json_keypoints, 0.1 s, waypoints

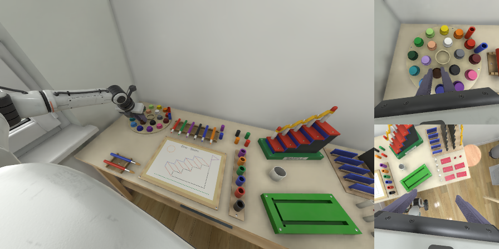R 329 -419 1107, 17 -4 -98, -26 -97 0, 128. L 514 550 784, 42 15 -90, 35 -94 0, 26. Base. Head 29 43. Camera 143 39 1277, 64 35 -68, 48 -88 0
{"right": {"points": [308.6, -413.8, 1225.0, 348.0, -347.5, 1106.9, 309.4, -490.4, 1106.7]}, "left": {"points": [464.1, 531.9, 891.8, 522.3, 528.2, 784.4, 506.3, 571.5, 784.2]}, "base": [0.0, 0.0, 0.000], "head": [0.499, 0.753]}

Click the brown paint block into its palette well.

{"right": {"points": [309.1, -414.3, 1225.0, 347.1, -347.4, 1106.8, 309.9, -490.7, 1106.5]}, "left": {"points": [464.6, 531.2, 891.9, 523.6, 523.0, 783.9, 503.8, 576.6, 784.1]}, "head": [0.497, 0.754]}
